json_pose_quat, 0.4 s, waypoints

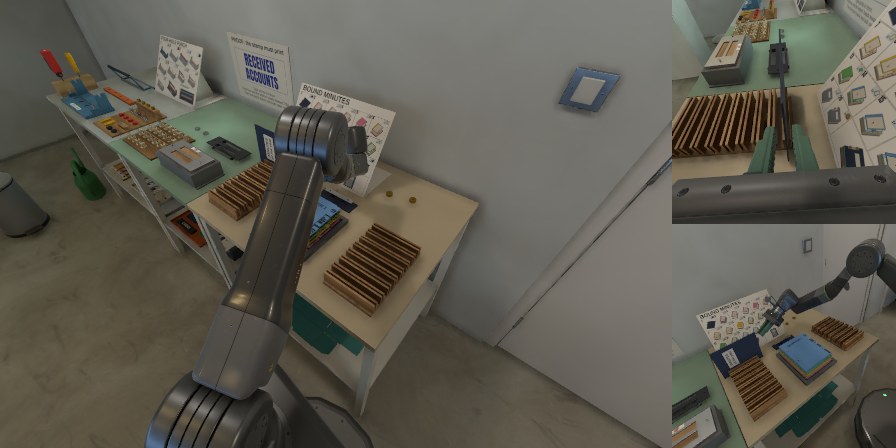R 581 -585 936, 86 12 -50, 12 -99 -3, 18. Base. Head -44 45. Camera -111 -60 1462, 50 -49 -71, -70 -72 0
{"arm": {"position": [0.581, -0.585, 0.936], "rotation": [0.042, -0.863, -0.045, -0.501], "gripper": 0.018}, "base": [0.000, 0.000, 0.000], "head": [-0.773, 0.787]}

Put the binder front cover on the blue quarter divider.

{"arm": {"position": [0.629, -0.578, 0.908], "rotation": [0.042, -0.864, -0.043, -0.500]}}
